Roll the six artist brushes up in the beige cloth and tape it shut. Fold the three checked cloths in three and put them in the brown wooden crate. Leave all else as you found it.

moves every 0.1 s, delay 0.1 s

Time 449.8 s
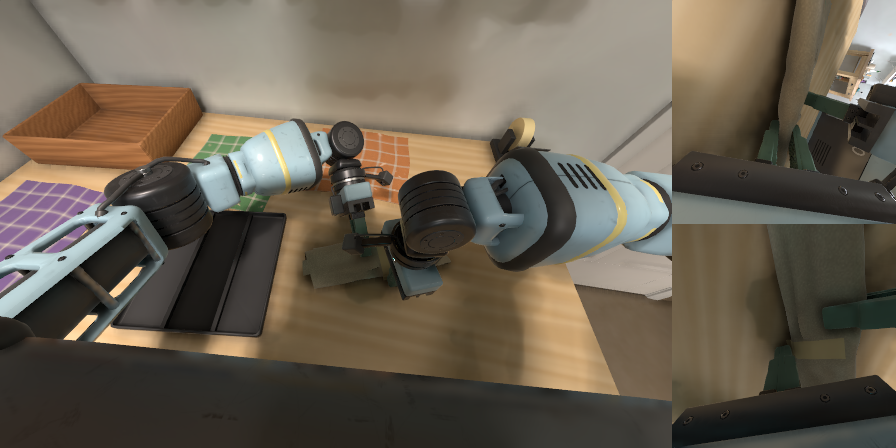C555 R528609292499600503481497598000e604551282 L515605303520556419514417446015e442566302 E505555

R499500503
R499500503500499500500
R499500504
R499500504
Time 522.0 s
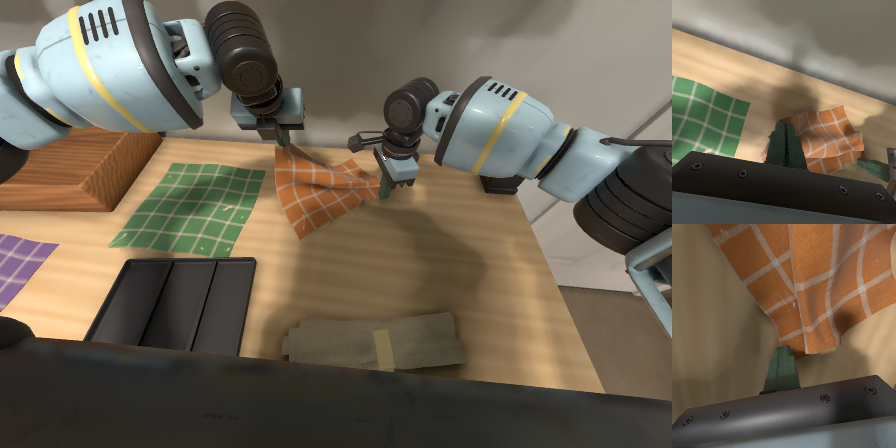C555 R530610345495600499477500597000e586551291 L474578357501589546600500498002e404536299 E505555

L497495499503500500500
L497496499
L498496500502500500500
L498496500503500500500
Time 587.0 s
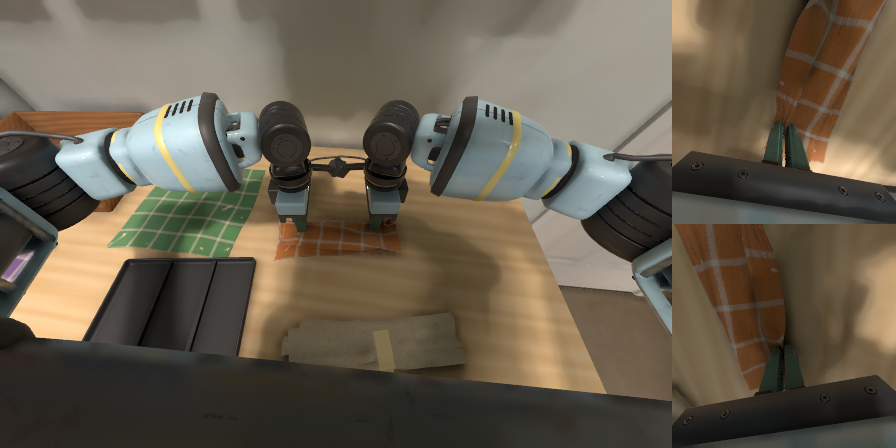C555 R522609322500600495501505600004e589553289 L483608322500600495499495400005e409554300 E505555

R500503499500501500490 L499502498500500501490
hold
hold
hold
R501497498 L500496498
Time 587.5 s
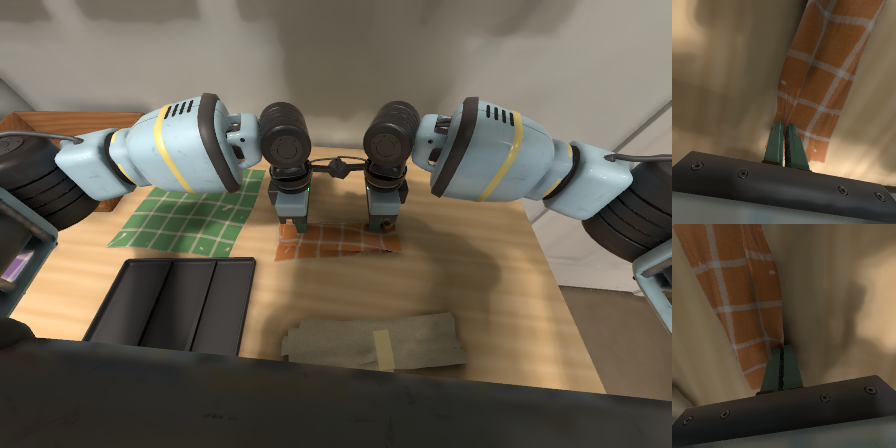C555 R521609322500600495502505600002e589553289 L483608321500600495499495400005e409554300 E505555

R500491497 L500490497500501500500
R500487497501500500500 L500486498
R500486497 L500485498
R500484497501500499500 L501484497501500500500
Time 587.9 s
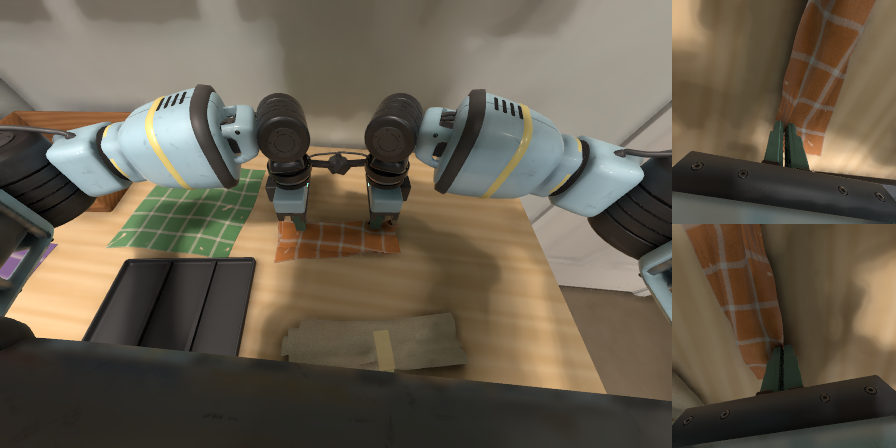C555 R522604321500600496502504600002e590551289 L483603320500600496498496400005e409552300 E505555

R500482496502500499500 L501483496502500500500
R499481494 L500482495
R500482494501500500500 L500481495501501500500
R500482494501499500500 L500482495502501500500
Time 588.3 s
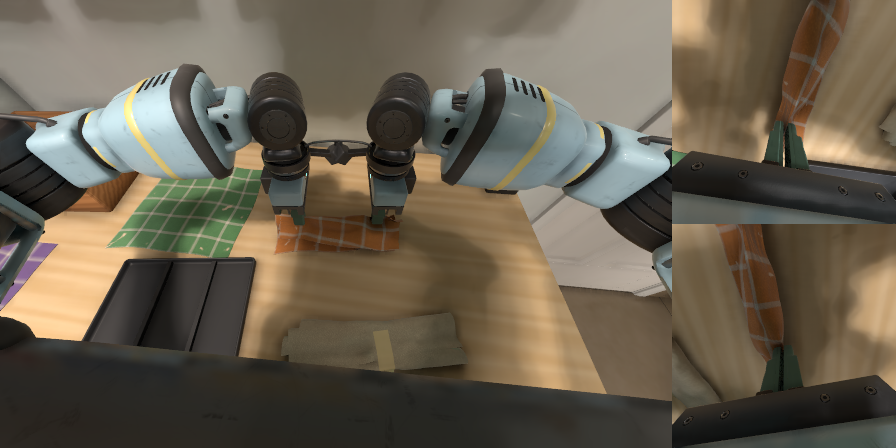C555 R521596319501600498502502600002e591547289 L483595318500600498498498400005e408548300 E505555

R499482494502500500500 L500483495
R500482495501500500500 L500482496
R500482497 L500481497
R500482498 L501482497
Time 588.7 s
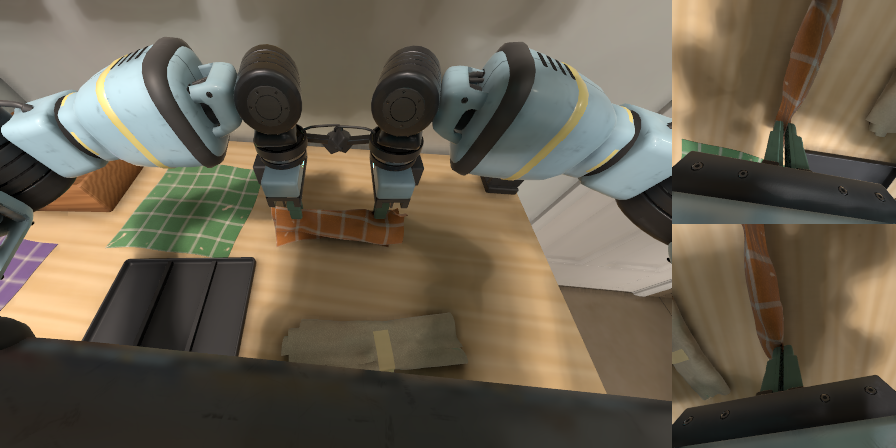C555 R521588317500600500501500600002e592543289 L483587316500600499497499400005e408544300 E505555

R500482497 L500482497
R500482496e500487500 L500481497e499487500
R500483497 L500483497
R500489498 L500489498
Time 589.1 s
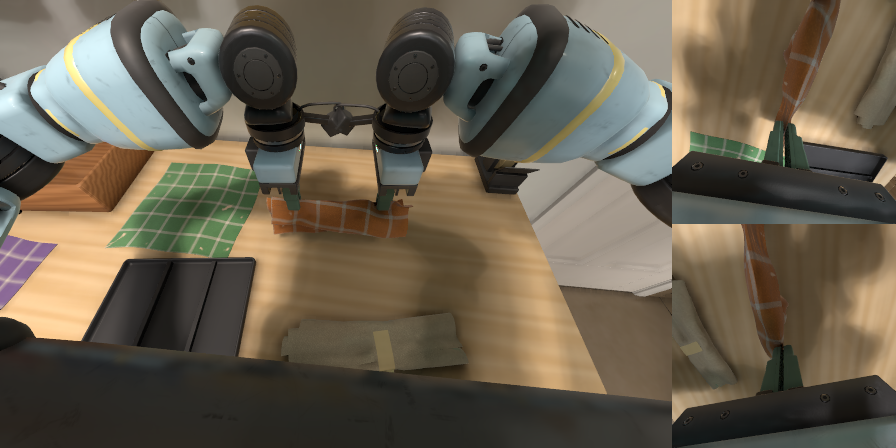C555 R521580315500600500501500600002e592538289 L483579315500600499497499400005e408539300 E505555

hold
hold
hold
hold
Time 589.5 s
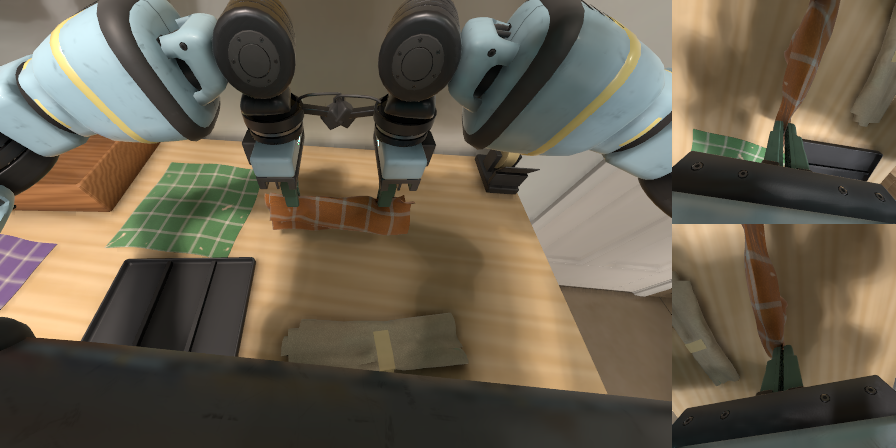C555 R521579315500600499501501600002e592538289 L483578315500600499497499400005e409539300 E505555

hold
hold
hold
hold
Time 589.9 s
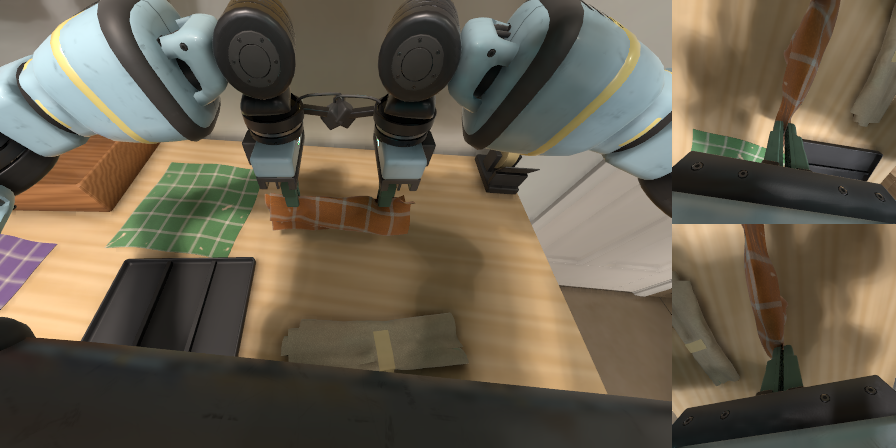C555 R521580315500600499501501600002e592538289 L483578315500600499497499400005e409539300 E505555

hold
hold
E502499
E517495
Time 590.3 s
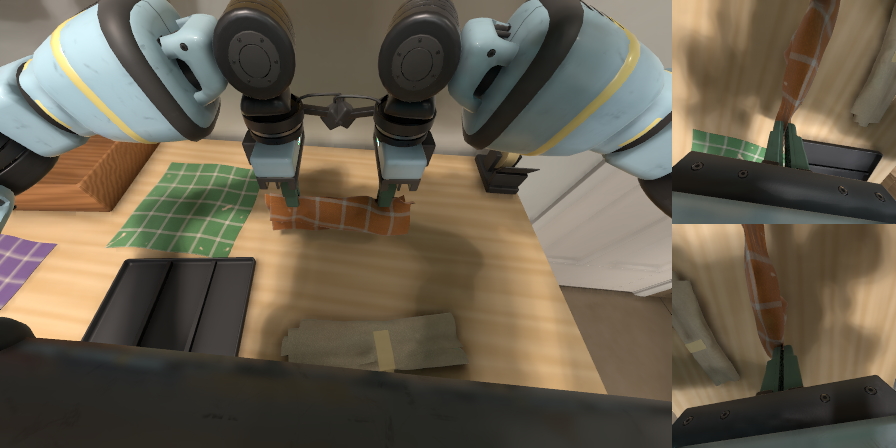C555 R521580315500600499501501600002e592538289 L483578315500600499497499400005e409539300 E505555

E546486
E581476
E611467
E629461
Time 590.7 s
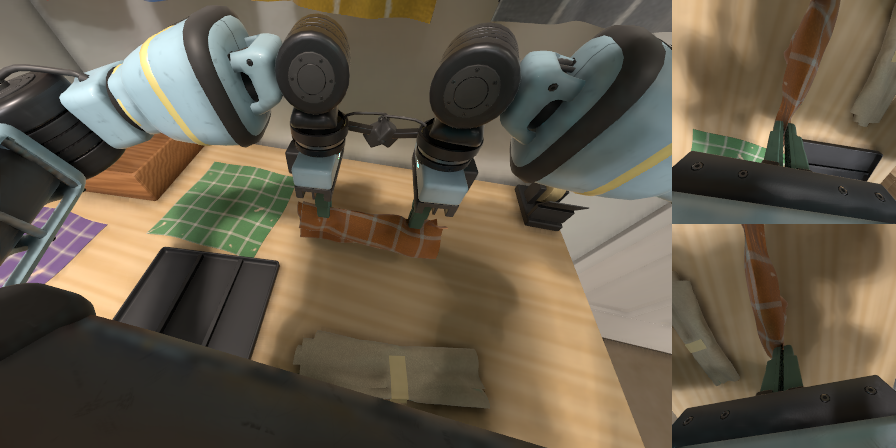C550 R543581305500600499529501596002e604540261 L507580315500600499470499405005e431541322 E521550

E630461
E616465
E587474
hold
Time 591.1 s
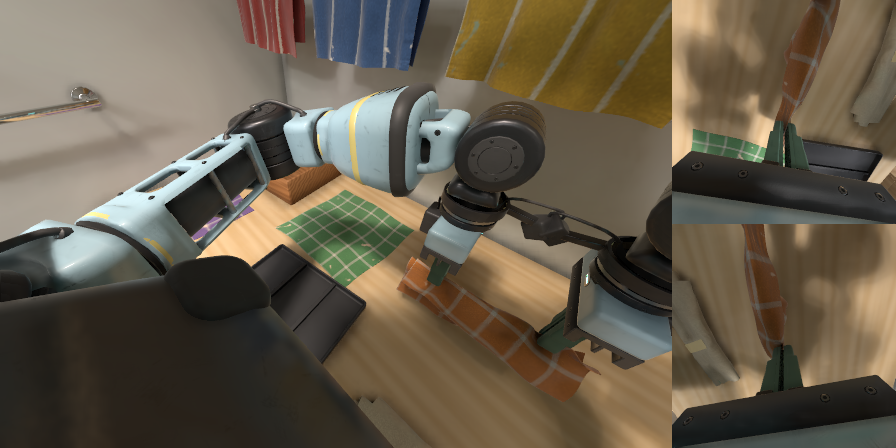C541 R575584273500600499572501569002e606543205 L547583300499600500427499432005e485544343 E550541

hold
hold
hold
hold
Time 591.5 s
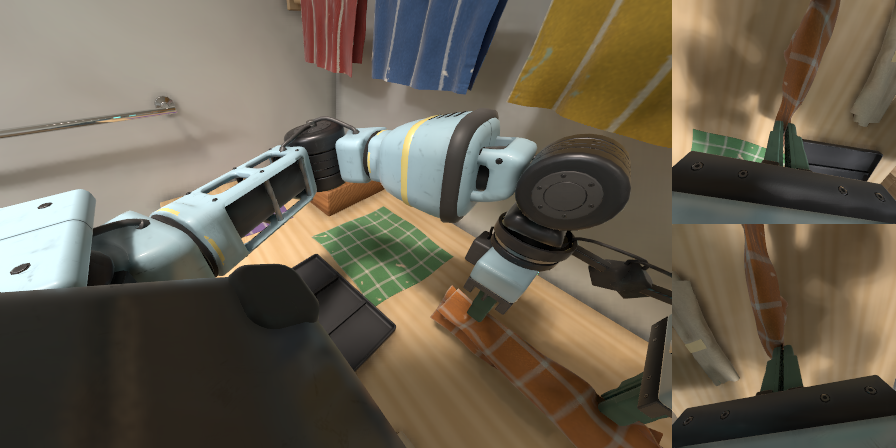C540 R578585267500600499577501564002e603543196 L553583296499600500422499437005e494544344 E555540

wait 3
B500503500
B500508500
B500513500
B500517500
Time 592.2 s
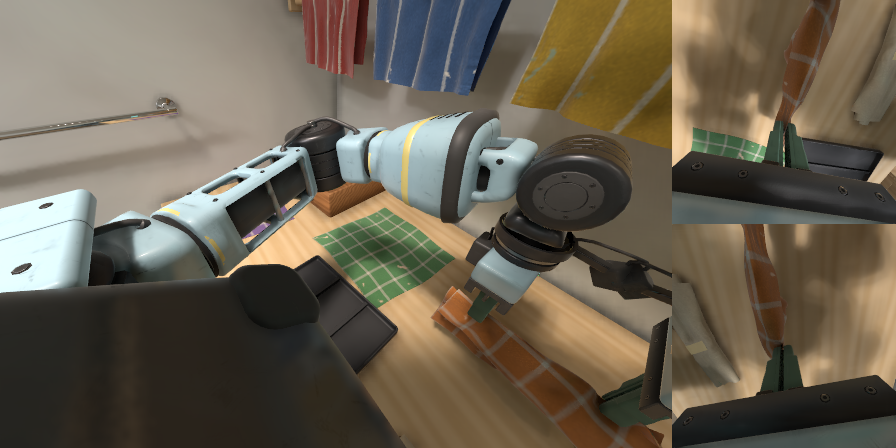C540 R578585267500600499577501564002e603543197 L553583296499600500422499437005e494544344 E555540

B499521500
B499525500
B499529500
B500532500
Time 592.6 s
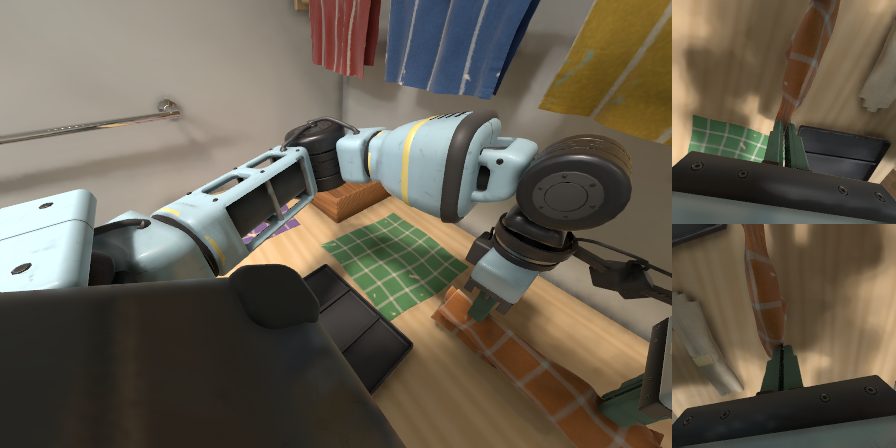C540 R578585267500600499577501564002e603543197 L553583296499600500422499437005e494544344 E555540

B500534500
B499536500
B499537500
B499537500
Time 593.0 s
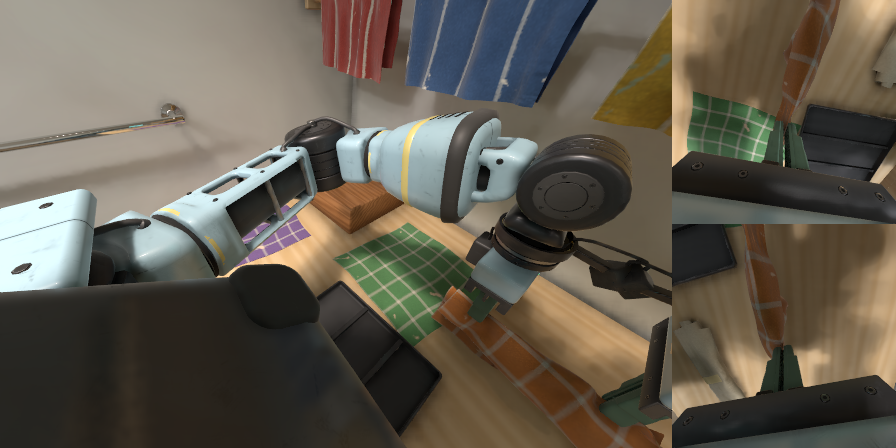C540 R578585267500600499577501564002e603543197 L553583296499600500422499437005e494544344 E555540

B499537500
B499537500
B500536500
B500534500
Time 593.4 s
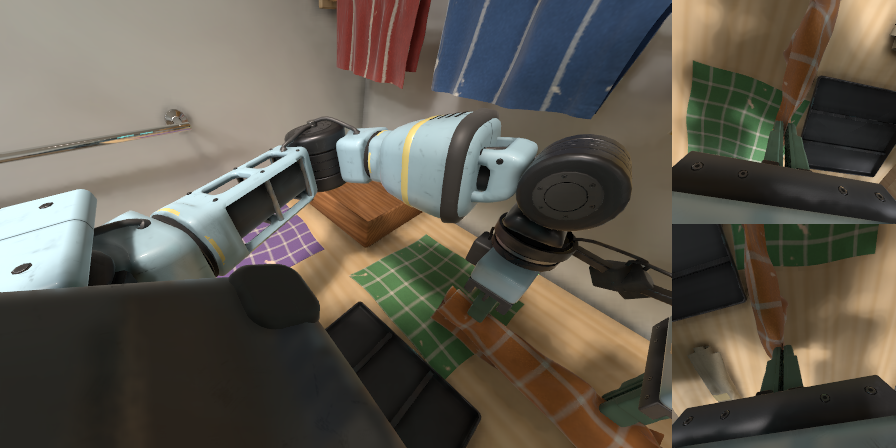C540 R578585267500600499577501564002e604543196 L553583296499600500422499437005e494544344 E555540

B499531500
B499528500
B499525500
B500521500
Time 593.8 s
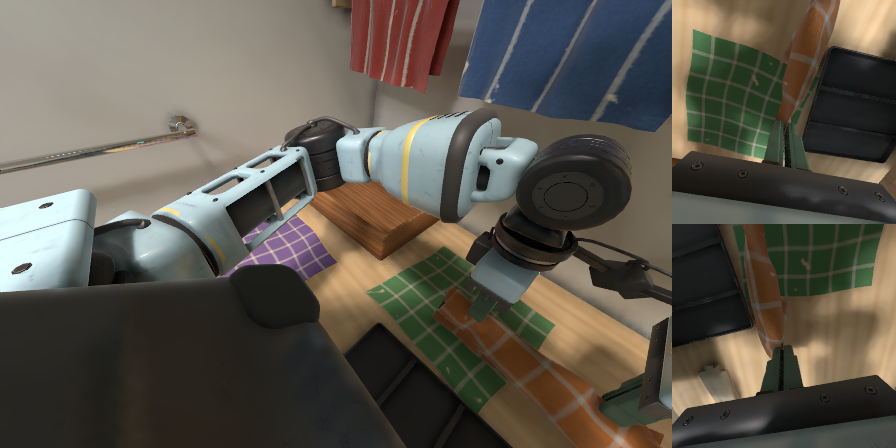C540 R578585267500600499577501564002e604543196 L553583296499600500422499437005e494544344 E555540

R501500500 B500517500
B500512500
B500507500
hold
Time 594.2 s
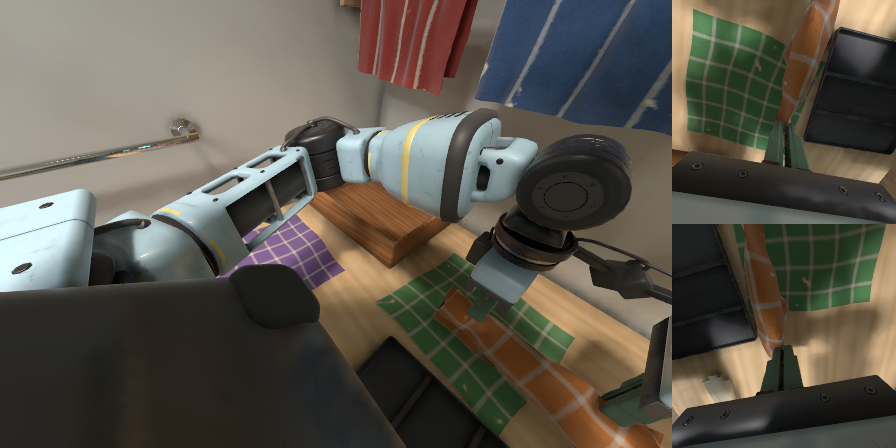C540 R578585267500600499577501564002e604543196 L553583296499600499422499437005e494544343 E555540

hold
hold
hold
hold
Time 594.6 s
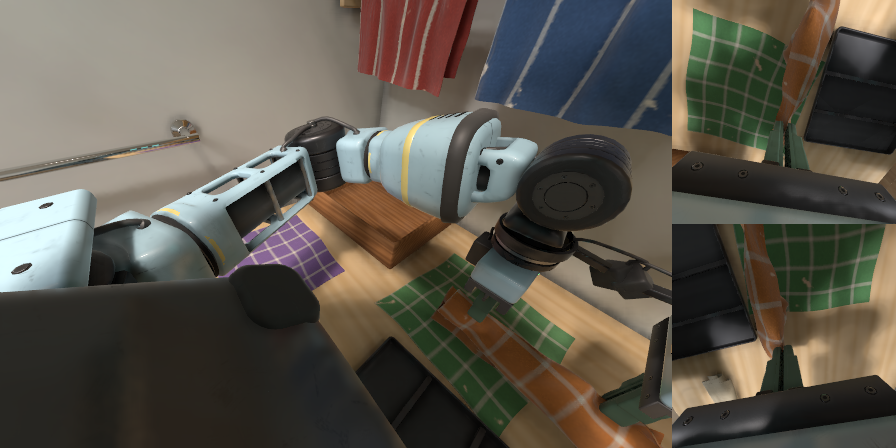C540 R578585267500600499577501564002e603543197 L553583296499600500422499437005e494544344 E555540

hold
hold
hold
R502498500500501500500 L503498501500501500500
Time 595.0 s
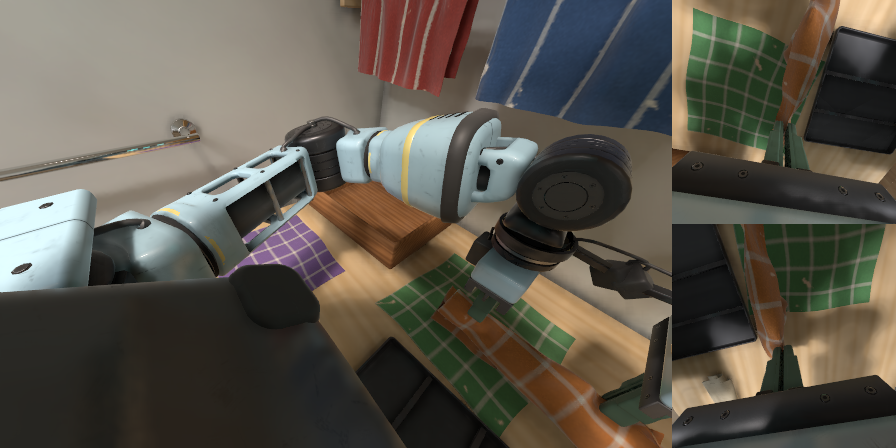C540 R578585267500600499577501564002e603543196 L553583296499600500422499437005e494544344 E555540

R504497499500502500500 L507497501500503500500
R506495499500504500500 L511496501500503500500
R507495499500504500500 L512495501500504500500
R508494499500504500500 L513494502500504499500
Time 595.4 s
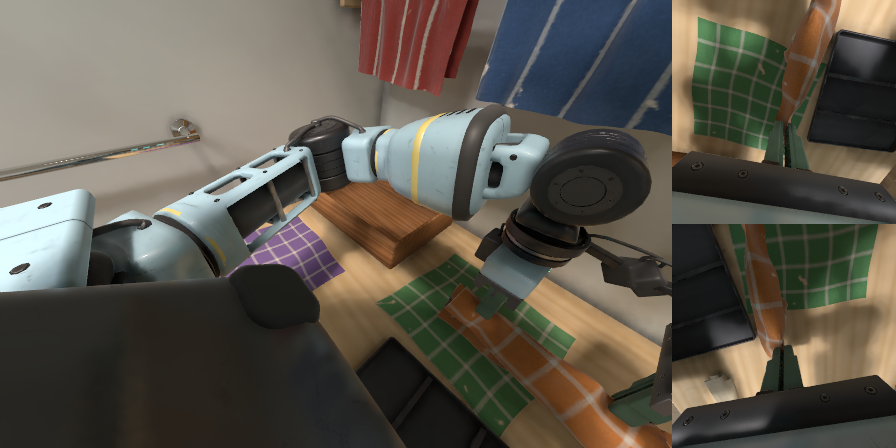C540 R580583267500600499580501560002e604542196 L557582297499600500419499441005e497543342 E555540

R508494498500505500500 L514494502500505499500
R508493498500505500500 L515494502500505499500
R509493498500505500500 L515493502501505500500
R510493499500506499500e501493495 L516493503501505500500
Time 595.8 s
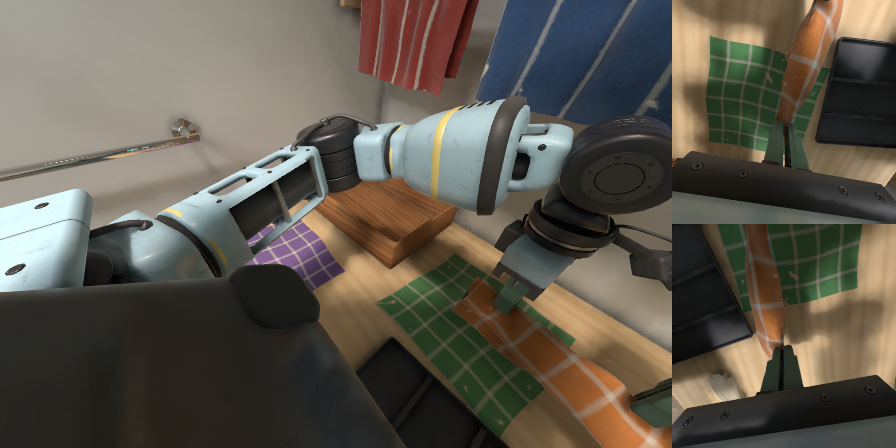C540 R584580266500600499584501554002e604541194 L563579297499600500415499447005e501542339 E555540

R510493499500506499500e501490494 L517493503500505499500
R509492498500506500500e500488494 L517493502500506499500e510493492
R509492498500505500500e500488494 L516492502500506500500e508488492
R510492499501505500500e500491495 L516492502500505499500e509482491
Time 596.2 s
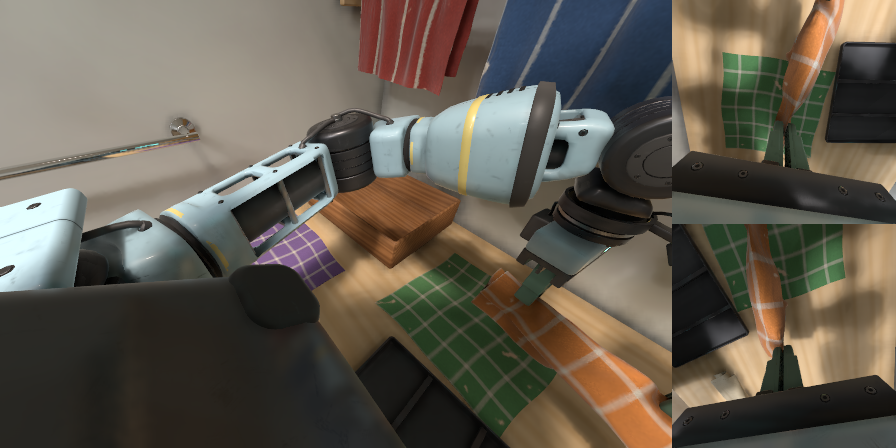C540 R588577265500600499589500547002e604536192 L570575298500600500411500454005e505539336 E555540

R509494498500506500500 L516494503500505499500
R509493499500506500500 L515494502500505499500
R509494499500505500500 L514494502500505500500
R508494499500504500500 L514494502500505500500
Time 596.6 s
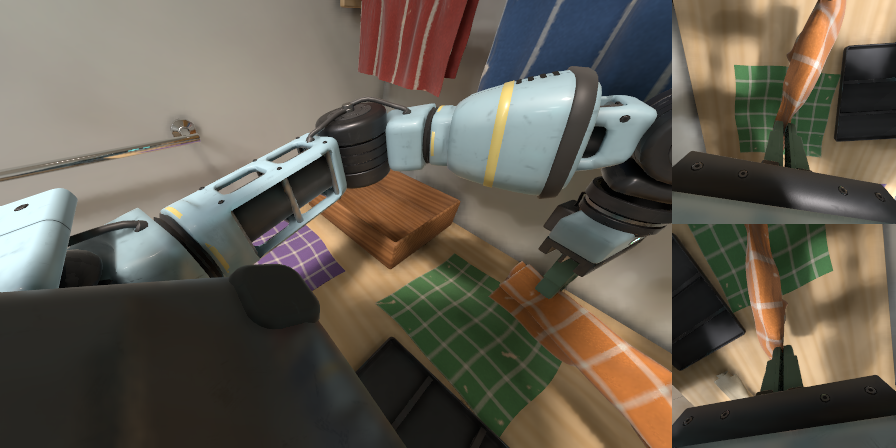C540 R592574265500600500592500539002e604535191 L577573299500600500408500461005e509535332 E555540

R507494498500504499500 L512495502500504500500
R506495499500504499500 L510496502501503499500
R505497499500503500500 L508496502501503499500
R503498499 L505498501500502500500
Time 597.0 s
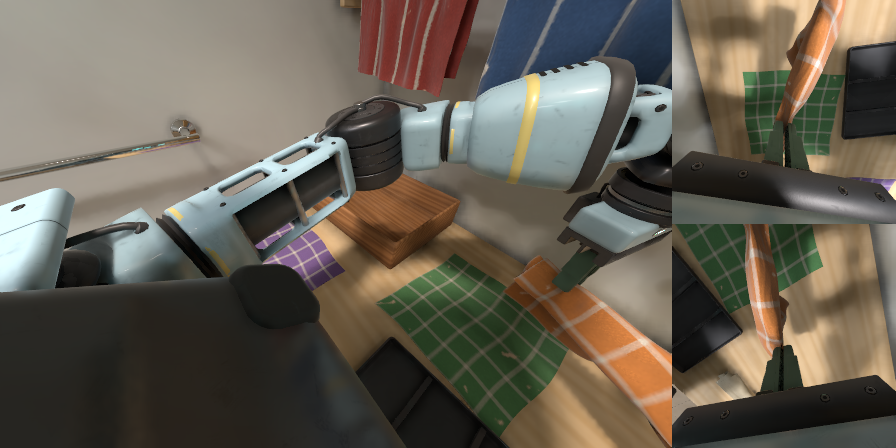C540 R595572264500600500594500534002e604534190 L582571300501600500406501466005e512534329 E555540

L502499500
hold
hold
hold
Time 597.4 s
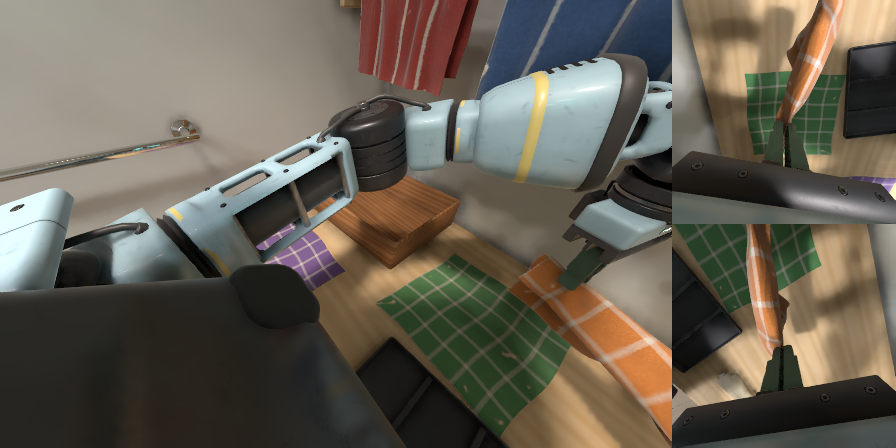C540 R595572264500600500594500534002e604534190 L582570300500600500406500466005e512534328 E555540

hold
hold
hold
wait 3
B500501502
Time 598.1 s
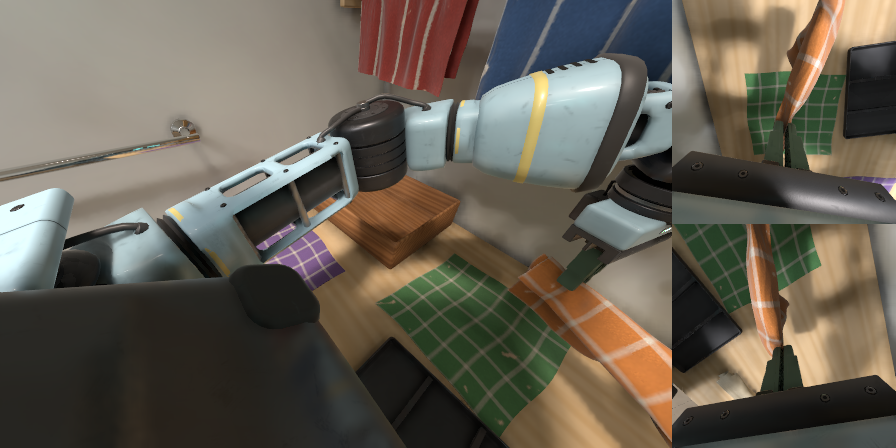C540 R595572264500600500594500534002e604534190 L582571300500600500406500466005e512534328 E555540

B499507509
B497516519
B496523526
R497499503 B496524528
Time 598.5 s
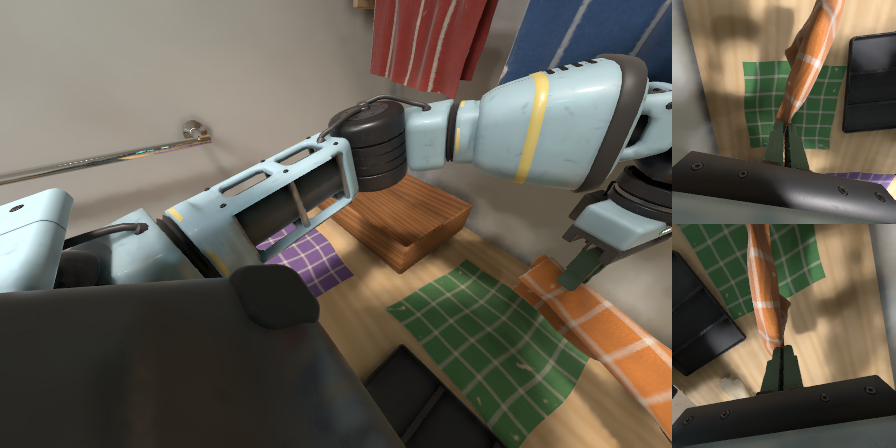C540 R595572264500600500594500534002e604534190 L582571300500600500406500466005e512534328 E555540

B496520524
B498512515
hold
hold
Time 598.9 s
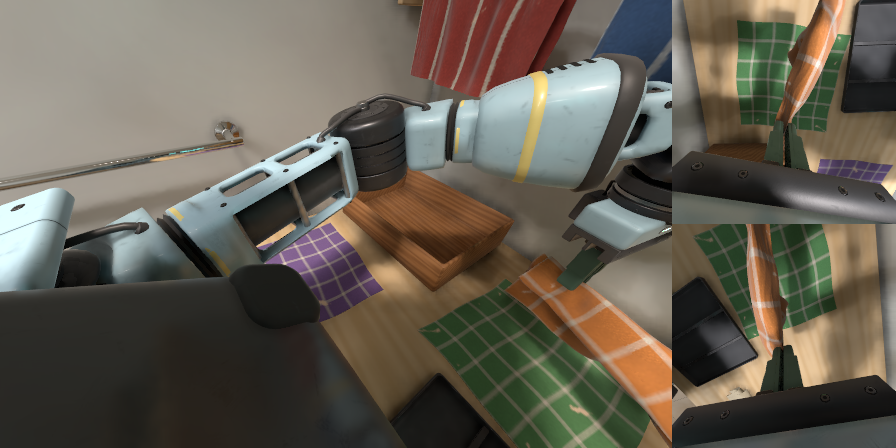C540 R595572264500600499594500534002e605533190 L582570300500600500406500466005e513534328 E555540

B500500501
B499502503
B499504505
B499505506
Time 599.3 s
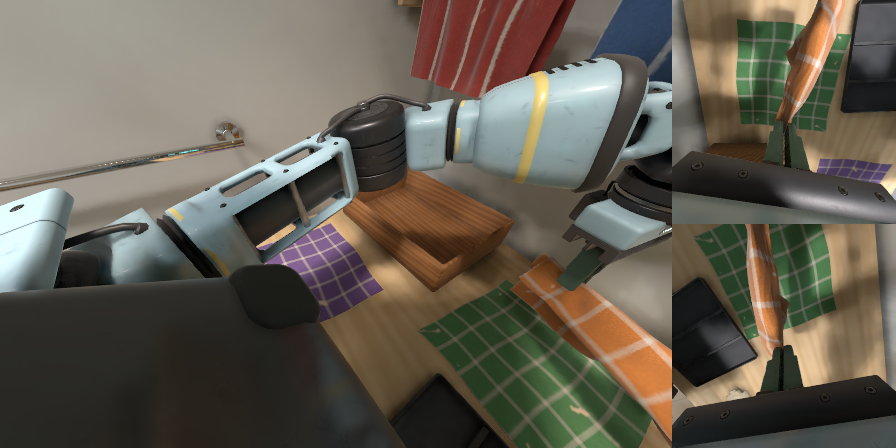C540 R595572264500600500594500534002e604534190 L582570300500600500406500466005e512534328 E555540

B499506507
B499506507
B499507508
B499508509
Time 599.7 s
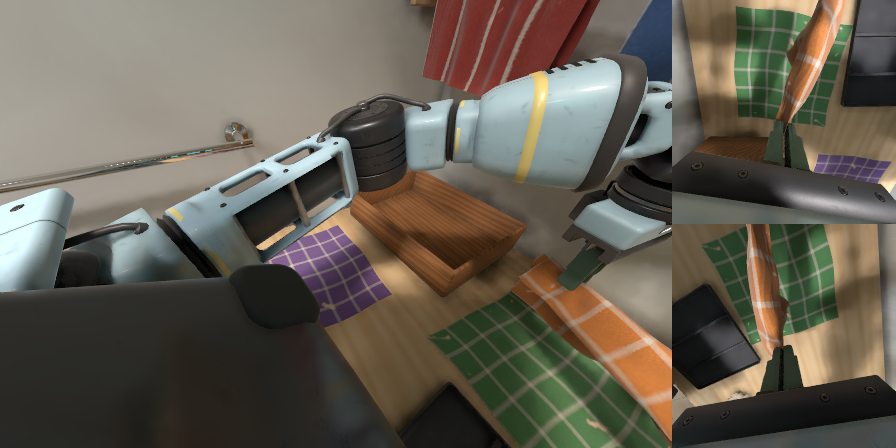C540 R595572264500600500594500534002e604534190 L582571300500600500406500466005e512534328 E555540

B499509510
B499509510
B498509511
B498509512
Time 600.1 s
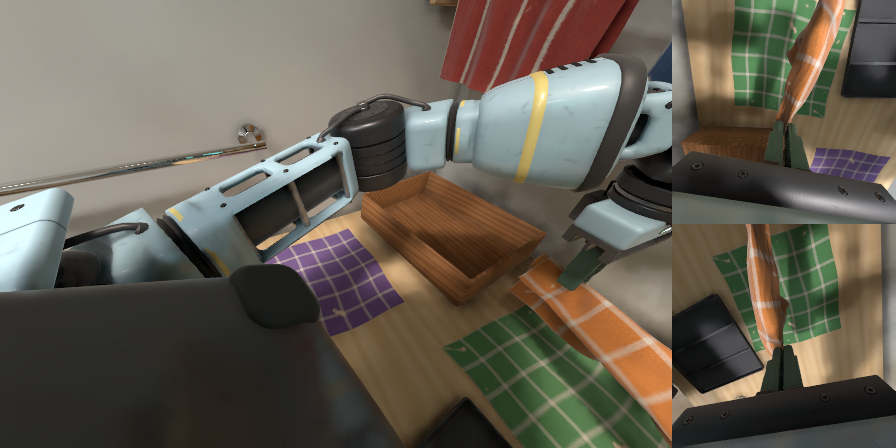C540 R595572264500600500594500534002e604534190 L582571300500600500406500466005e512534328 E555540

B498510512
B498511512
B498511513
B499510513
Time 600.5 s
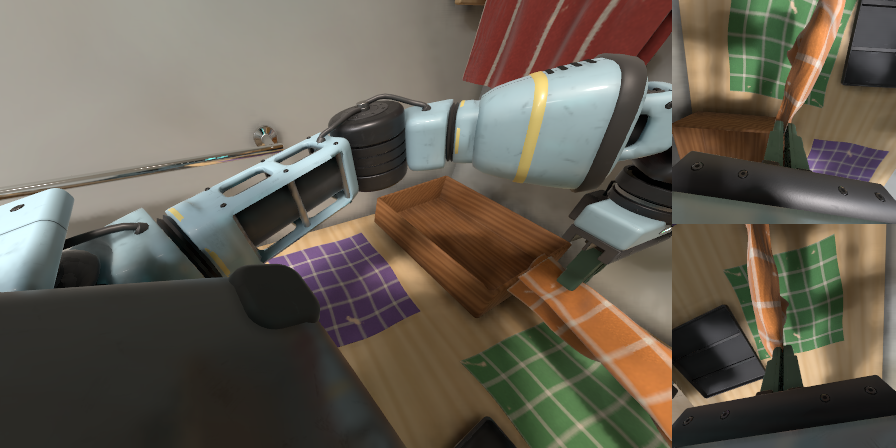C540 R595572264500600500594500534002e604534190 L582571300500600500406500466005e512534328 E555540

B499510513
B498511513
B498511513
B498510512
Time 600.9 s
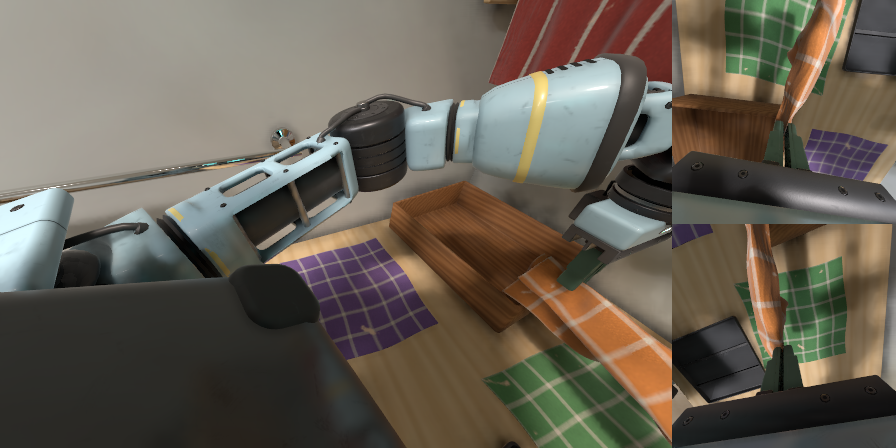C540 R595572264500600500594500534002e604534190 L582571300500600500406500466005e512534328 E555540

B498510512
B499510511
B499509511
B499508510
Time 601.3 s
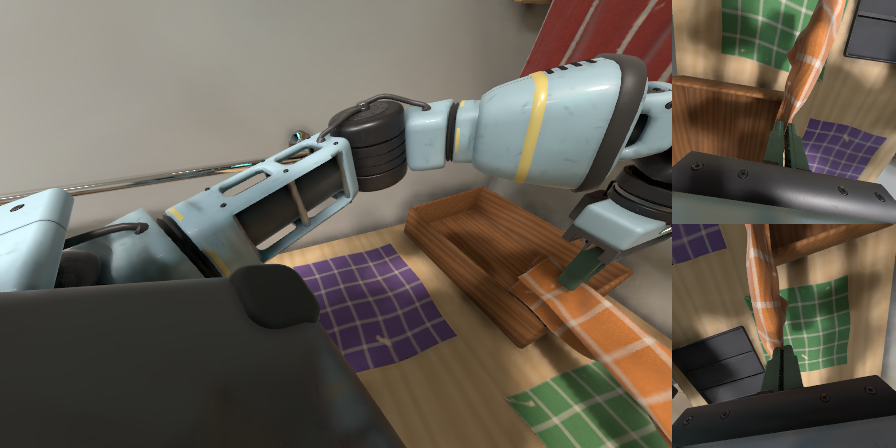C540 R595572264500600500594500534002e604534190 L582571300500600500406500466005e512534328 E555540

B498508510
B498508509
B499507508
B499506507
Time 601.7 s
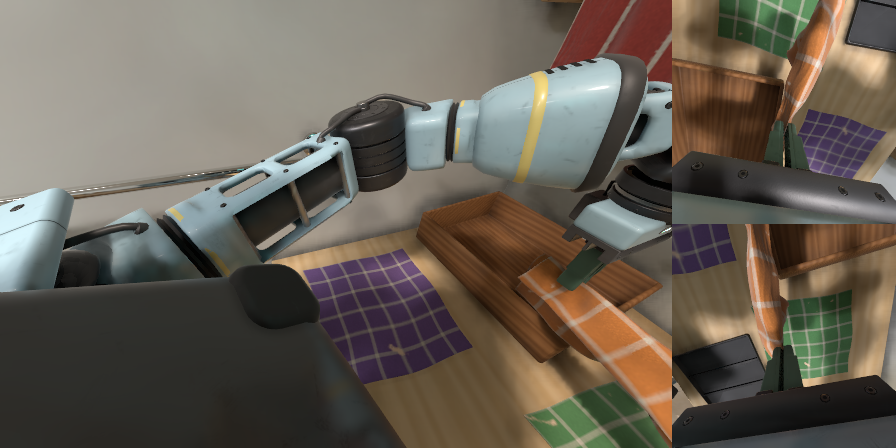C540 R595572264500600500594500534002e605534190 L582570300500600500406500466005e512534328 E555540

B499505506
B500504505
B500503504
B500503503
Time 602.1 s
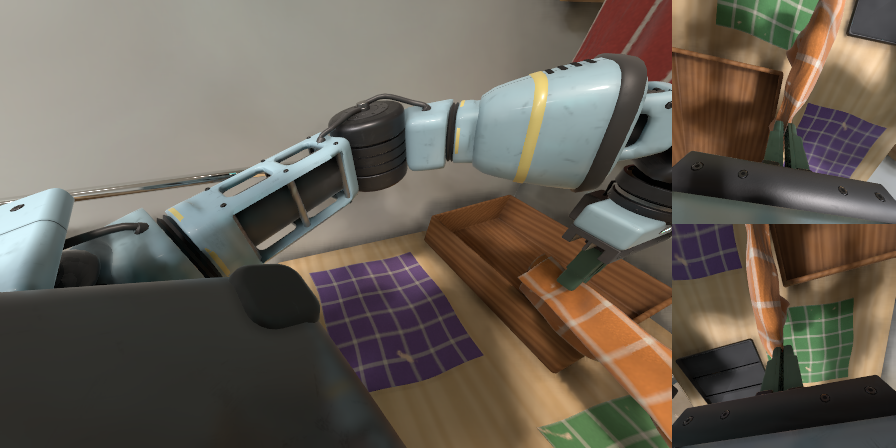C540 R595572264500600500594500534002e604534190 L582571300500600500406500466005e512534328 E555540

B499502502
hold
hold
hold
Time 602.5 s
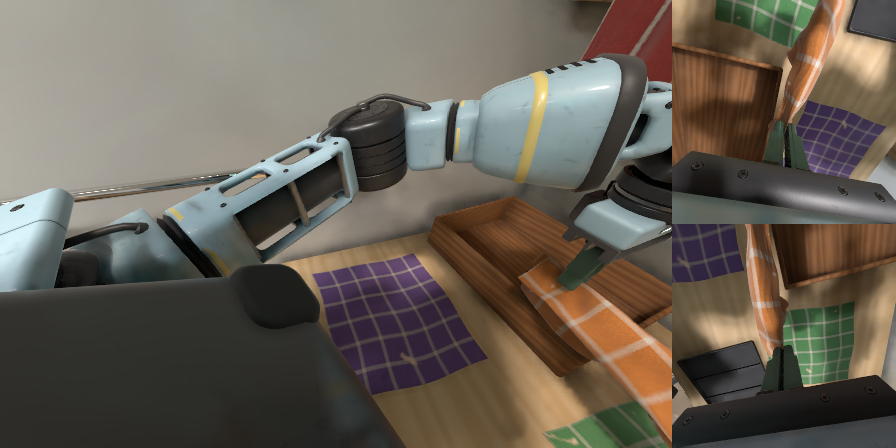C540 R595572264500600500594500534002e604534190 L582570300500600500406500466005e512534328 E555540

hold
hold
hold
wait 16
E485501
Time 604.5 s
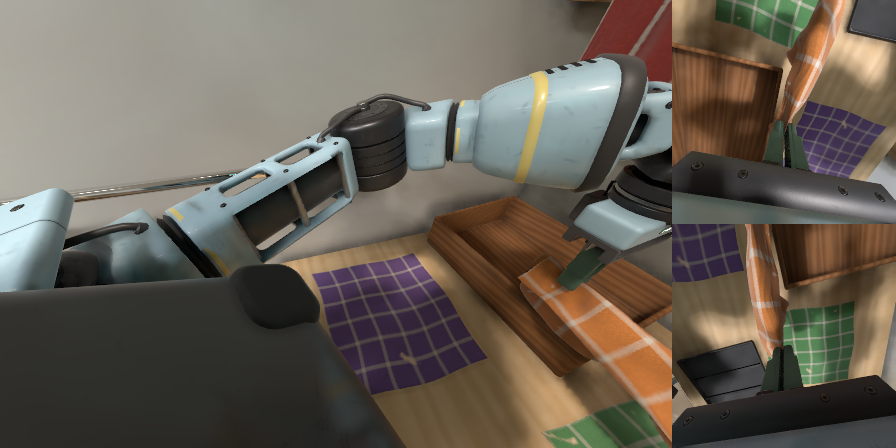C540 R595572264500600500594500534002e604534190 L582571300500600500406500466005e512534328 E555540

E456505
E421509
E393513
E379514
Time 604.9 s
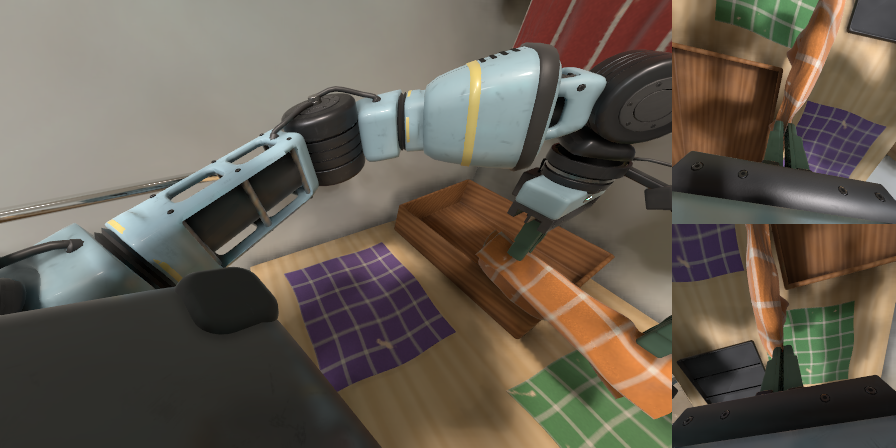C542 R582571288500600500582500558002e611533219 L560570319500600500418500442005e485533328 E539542

E383513
E404511
E439507
hold
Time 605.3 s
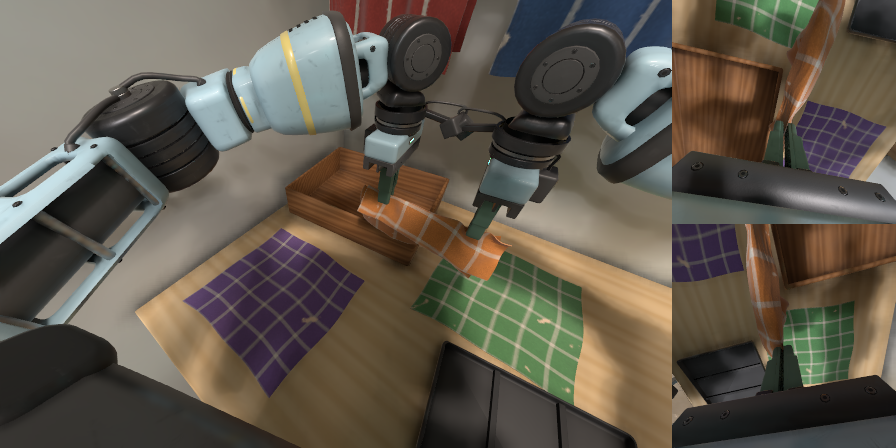C545 R549570318500600500549500587002e604532267 L516569336500600500451500413005e445532312 E514545

hold
hold
hold
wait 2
R497499507 L497499507
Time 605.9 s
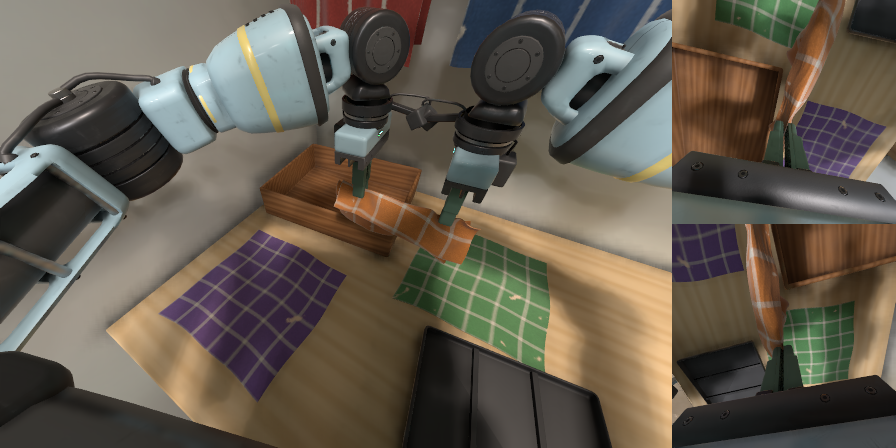C545 R546570319500600500546500589002e603532271 L512569337500600500454500411005e441532310 E512545

R494498514500499501500 L494499514500499501500
R492498518 L492499517499499502500
R492499518501499502500 L492499517
R492498517 L492498516500499502500
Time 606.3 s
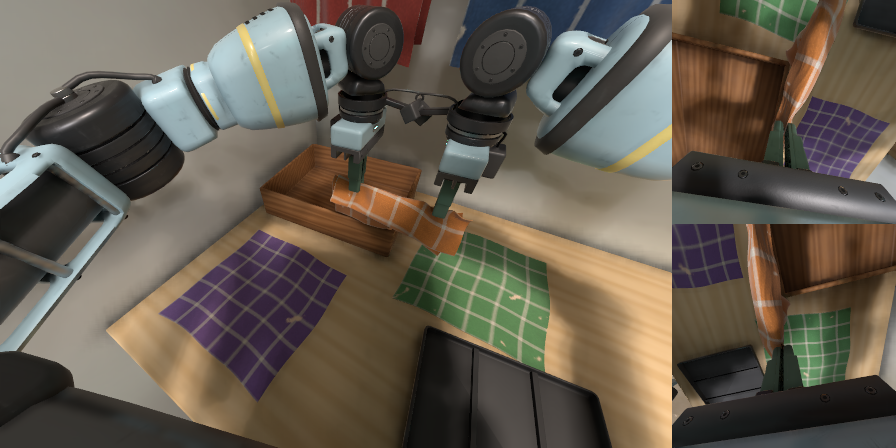C545 R543569325499600499545501589002e597532274 L509568342499600499455498411005e443532310 E512545

R493498516 L492498516
R492498517501499501500 L492498517500499502500
R492498517 L492498517
R490499516501500502500 L490499515500500502500
